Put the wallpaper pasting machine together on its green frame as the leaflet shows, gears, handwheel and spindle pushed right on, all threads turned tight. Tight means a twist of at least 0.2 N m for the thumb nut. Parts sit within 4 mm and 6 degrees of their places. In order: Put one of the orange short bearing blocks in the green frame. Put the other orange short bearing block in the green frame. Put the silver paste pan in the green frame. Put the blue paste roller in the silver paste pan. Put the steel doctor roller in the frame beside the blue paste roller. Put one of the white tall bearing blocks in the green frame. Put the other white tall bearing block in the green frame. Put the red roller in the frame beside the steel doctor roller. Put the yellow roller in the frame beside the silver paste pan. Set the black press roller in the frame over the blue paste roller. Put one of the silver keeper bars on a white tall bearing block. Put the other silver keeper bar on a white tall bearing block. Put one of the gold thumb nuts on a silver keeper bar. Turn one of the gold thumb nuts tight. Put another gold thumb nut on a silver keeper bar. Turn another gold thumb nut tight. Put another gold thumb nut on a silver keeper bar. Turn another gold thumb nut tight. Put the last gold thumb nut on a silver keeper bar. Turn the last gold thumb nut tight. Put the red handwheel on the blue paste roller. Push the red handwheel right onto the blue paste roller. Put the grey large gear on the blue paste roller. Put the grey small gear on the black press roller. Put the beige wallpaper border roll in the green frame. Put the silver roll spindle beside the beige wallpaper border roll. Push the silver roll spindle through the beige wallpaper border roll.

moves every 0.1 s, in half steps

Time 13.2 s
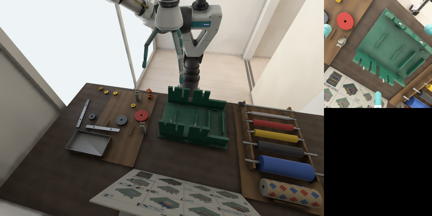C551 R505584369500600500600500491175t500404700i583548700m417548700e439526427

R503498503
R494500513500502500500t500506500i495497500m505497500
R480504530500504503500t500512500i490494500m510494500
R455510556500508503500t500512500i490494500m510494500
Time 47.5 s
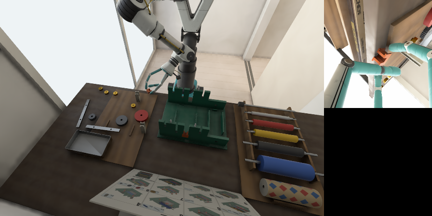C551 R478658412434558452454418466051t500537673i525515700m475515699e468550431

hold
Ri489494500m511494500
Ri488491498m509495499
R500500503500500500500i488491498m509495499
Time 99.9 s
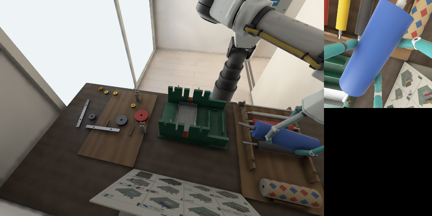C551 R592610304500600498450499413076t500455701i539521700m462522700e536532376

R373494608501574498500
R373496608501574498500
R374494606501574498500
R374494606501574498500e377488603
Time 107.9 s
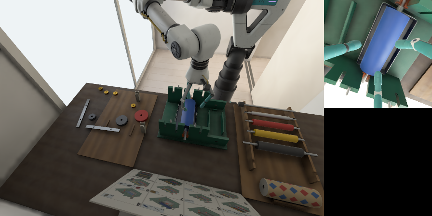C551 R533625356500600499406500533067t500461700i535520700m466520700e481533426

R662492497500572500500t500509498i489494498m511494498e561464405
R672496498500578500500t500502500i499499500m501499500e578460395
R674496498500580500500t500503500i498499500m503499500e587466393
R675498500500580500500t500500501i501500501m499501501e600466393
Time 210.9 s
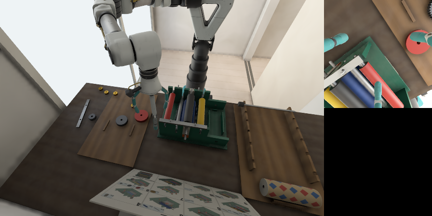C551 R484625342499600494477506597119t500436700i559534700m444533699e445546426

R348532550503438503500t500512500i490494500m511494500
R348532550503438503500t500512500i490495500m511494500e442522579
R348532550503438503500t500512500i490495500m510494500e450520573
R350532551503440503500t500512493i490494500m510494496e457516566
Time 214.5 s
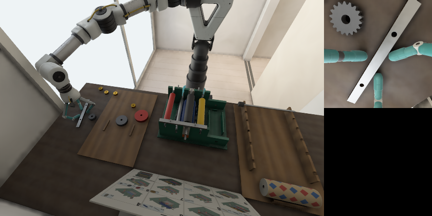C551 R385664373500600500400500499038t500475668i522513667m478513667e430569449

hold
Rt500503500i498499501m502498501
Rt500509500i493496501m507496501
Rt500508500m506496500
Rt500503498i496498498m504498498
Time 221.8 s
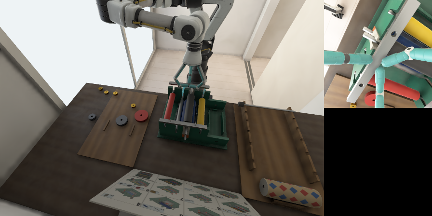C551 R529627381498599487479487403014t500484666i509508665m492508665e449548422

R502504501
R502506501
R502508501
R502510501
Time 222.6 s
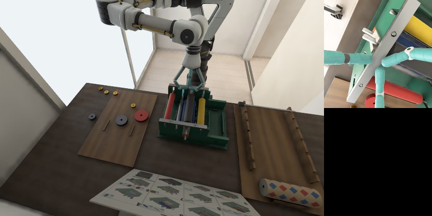C551 R529631381498599487478487403014t500484666i509508665m492508665e448550422

R504512501
R503508500
hold
R502502501
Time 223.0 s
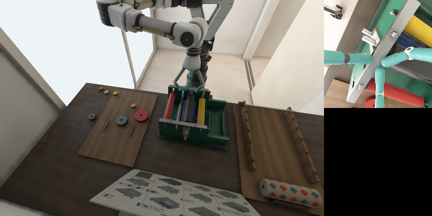C551 R529633380498599487478487403014t500484666i509508665m492508665e448551422

hold
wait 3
Rt500503498i502498499m498497499
Rt500496500i508501501m491501501
Rt500491501i513504502m487504502
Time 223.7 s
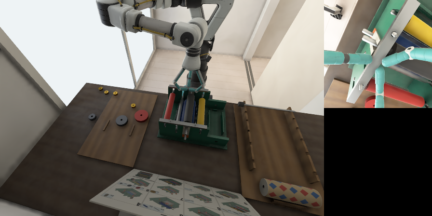C551 R529633380498599487478487403017t500483666i511508665m490509665e448551422

Rt500491502i512505503m487505503
hold
Rt500499500i502501500m498501500
hold
R503494503
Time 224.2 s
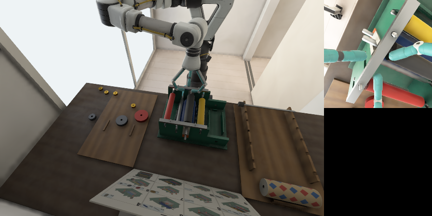C551 R529633381498599487478487403039t500474667i522513667m478513667e448551422

R503478503
R503460503
R503450500
R502450501
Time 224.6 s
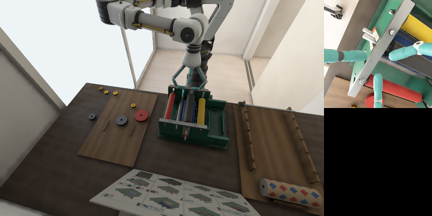C551 R529629381498599487478487403039t500475667i522513667m478513667e448549422

R502464501
hold
hold
hold
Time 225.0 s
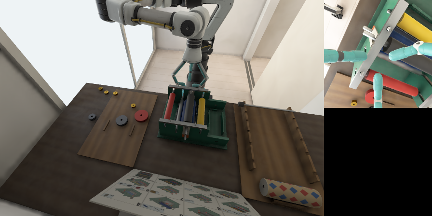C551 R529624381498599487478487403039t500475667i522513667m478513667e448547423

hold
R504486501
R504476501
R504470501
R502470501
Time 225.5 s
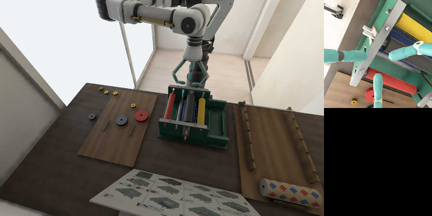C551 R529622381498599487478487403039t500475667i522513667m478513667e448546423

R502478501
hold
hold
hold
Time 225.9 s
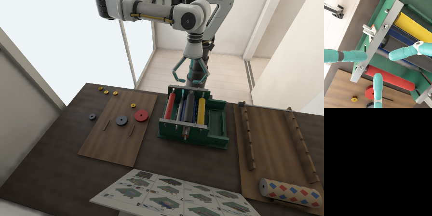C551 R529619381498599487478487403039t500475667i522513667m478513667e448545423

hold
Rt500497504i502501504m498501504
Rt500482518i514508518m486508518
Rt500456530i536521530m464521530
Rt500443525i545526526m455526526
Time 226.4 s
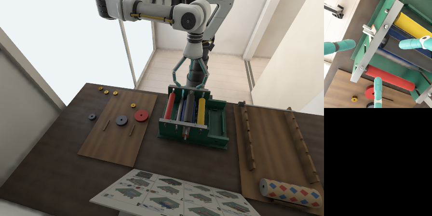C551 R529619381498599487478487403107t500438695i551529694m449529694e448545423

Rt500455511i536521512m464521512
Ri524514501m476514501
Rt500492499
hold
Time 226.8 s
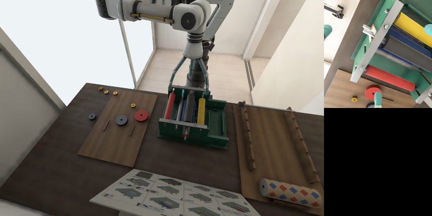C551 R529619381498599487478487403175t500405700i583548699m417548699e448545423

Rm499500500
R496494502500504500500t500506500i494497500m506496500
R483488501500512500500t500512500i489494500m511494500
R457484501501528498500t500512500i489494500m511494500
R425486499503550497500t500512500i490494500m510494500e453494552
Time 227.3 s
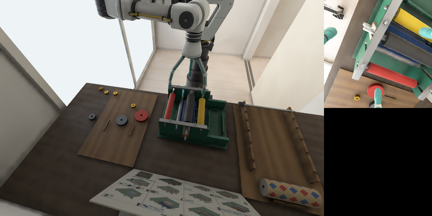C551 R527618381498599487475487404160t500414700i575543699m425543699e447544425

R395492501504570495500t500512500i489494500m511494500
R374496501505584494500t500512500i489494500m510494500
R364498500505592494500t500512500i489494500m510494500
R359498499505596494500t500512500i489494500m511494500
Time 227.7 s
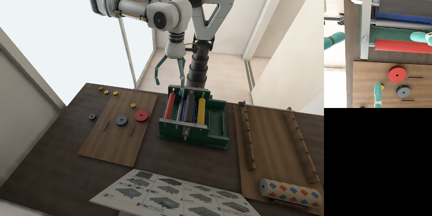C551 R510617380497599490440490420129t500430700i561536699m439535699e437545437

R358498498505596494500t500512500i489493500m511494500
R357496500505596494500t500512500i489493500m511494500
R357496500505596494500t500512500i489493500m511494500e458506585
R359498499505594494500t500512500i489494500m510494500
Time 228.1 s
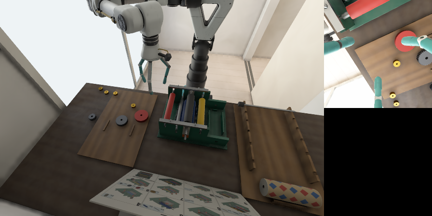C551 R484617380497600496405496469092t500448700i545526699m455527699e428547451

R368510499504588495500t500512500i489494500m510494500
R382530500504576495500t500512500i490494500m510494500
R402560501503558497500t500512500i490494500m510494500
R426592501501536498500t500512500i490494500m510494500
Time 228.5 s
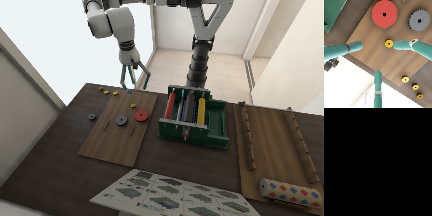C551 R465620380500600499400500509065t500462700i533519699m466520699e424549460

R449616502502520501500t500505500i496498500m509495500
R466624500t500504500i496498500m504497500
R480612502
R490588502t500507498i492495498m506497498e500524500
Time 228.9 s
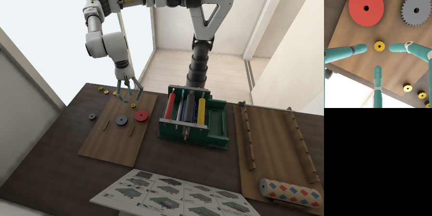C551 R456641380500600501402500522045t500472700i525515699m475514699e424556462

R497558503t500501500i499499500m501500500
hold
R502510501m498501501
hold
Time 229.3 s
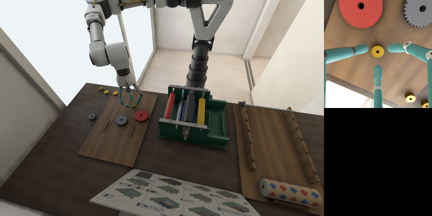C551 R455648380500600500402500522042t500473699i523513699m476514699e424557461

hold
hold
R504508501
R504518501
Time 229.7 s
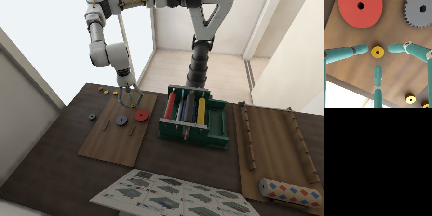C551 R455649380500600500402500522042t500473700i524514699m476514699e424558461

R504526501
R503526503
R502518501
hold
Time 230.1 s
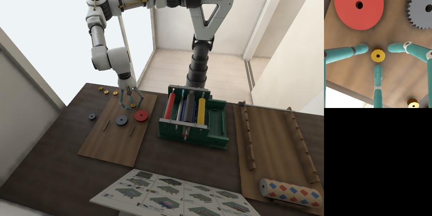C551 R455653380500600500402500522042t500473700i524514699m476514699e424559461

hold
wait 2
Rt500506500i495497500m504497500
Rt500511500i491495500m509494500
Rt500501500i499499500m501499500
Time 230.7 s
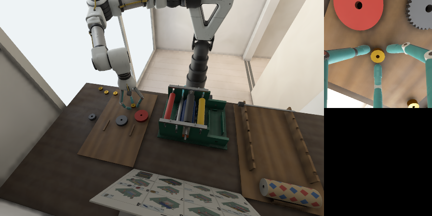C551 R455654380500600500402500522031t500479700i519511699m480511699e424559461

Rt500506498i493496498m508496498
Rt500512496i486492495m514492495
Rt500517495i480488493m520489493
hold
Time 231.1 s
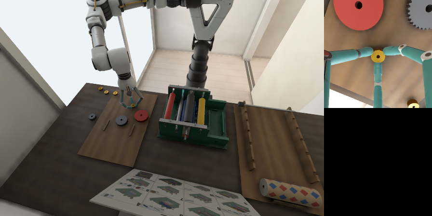C551 R455654380500600500402500522021t500484698i514509698m485508698e424559461

Rm518490494
hold
hold
R503476503
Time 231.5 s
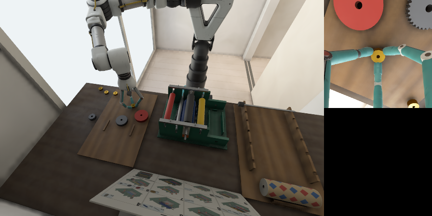C551 R455654380500600500402500522021t500484698i514508698m485508699e424559461

R504456501
R511438496498494499500
R524432487498486499500
R551436467500466500500
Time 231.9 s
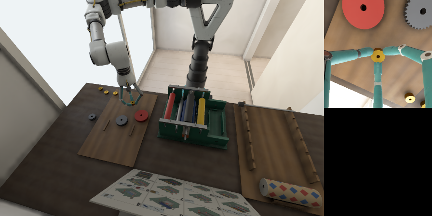C551 R457646379500600500402500519021t500484698i514508698m486508699e424557461

R582442446502448501500
R606444427502430501500e542480400
R619446420502422501500e553478390
R625444417499416502500
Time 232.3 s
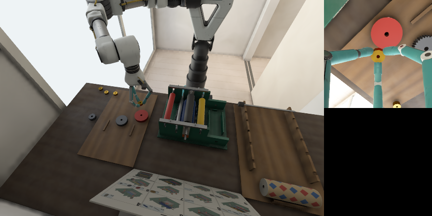C551 R471637369500600500401500486021t500484698i514508698m486508699e430554447

R628444417499414502500
R626444415499414502500
R627446414500414500500
R626446415500414500500
